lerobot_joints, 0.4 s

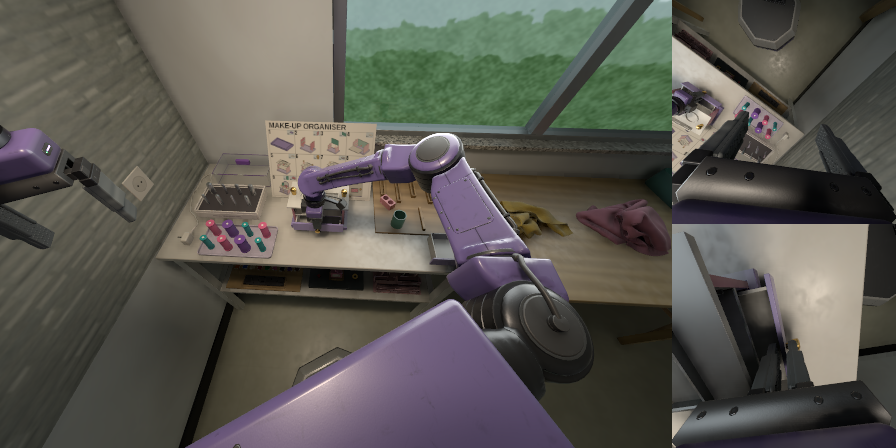R joints 95 27 54 76 -57 -69 2, 570 -178 68, 1 0 -100, -87 49 -1, 14. L joints 151 45 56 102 -9 -118 86, 438 208 469, 0 0 -100, 0 100 0, 94. Torso joints 781. Base. Head -26 54. Camera 116 -32 726, 52 -25 -81, -43 -90 0
{"right_j1.pos": 95.1, "right_j2.pos": 27.2, "right_j3.pos": 54.2, "right_j4.pos": 76.2, "right_j5.pos": -57.4, "right_j6.pos": -69.0, "right_j7.pos": 2.0, "right_grip.pos": 15, "left_j1.pos": 150.9, "left_j2.pos": 44.6, "left_j3.pos": 55.9, "left_j4.pos": 101.8, "left_j5.pos": -8.8, "left_j6.pos": -118.1, "left_j7.pos": 86.3, "left_grip.pos": 100, "t1.pos": 780.6, "forward.pos": 0.0, "left.pos": 0.0, "turn_left.pos": 0.0, "pan.pos": -25.8, "tilt.pos": 54.5}

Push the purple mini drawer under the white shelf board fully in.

{"right_j1.pos": 102.3, "right_j2.pos": 27.5, "right_j3.pos": 49.1, "right_j4.pos": 89.0, "right_j5.pos": -67.7, "right_j6.pos": -64.5, "right_j7.pos": 14.9, "right_grip.pos": 15, "left_j1.pos": 151.0, "left_j2.pos": 44.7, "left_j3.pos": 55.9, "left_j4.pos": 101.8, "left_j5.pos": -8.8, "left_j6.pos": -118.1, "left_j7.pos": 86.3, "left_grip.pos": 100, "t1.pos": 780.6, "forward.pos": -0.2, "left.pos": 0.0, "turn_left.pos": 0.0, "pan.pos": -25.7, "tilt.pos": 54.5}
